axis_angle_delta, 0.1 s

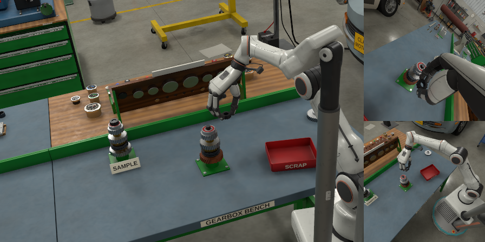R 627 334 226, 0 0 -100, -27 96 0, 29, tips 22 40 176, 33 91 177, 9 91 177, -15 61 79, -31 59 72. Base. Camera -1033 524 1249, 85 0 -53, -8 -99 -12

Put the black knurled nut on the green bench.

position: 0.8 -1.3 -2.5; rotation: 0.03 -0.06 -1.00 9.5; gripper: 1.4; thumb: 0.3 3.3 -1.1; index: -0.2 -1.6 -0.5; middle: -0.1 -1.4 -0.6; ring: 0.0 0.0 0.0; little: 0.1 0.0 0.0
base: 0.0 0.0 0.0
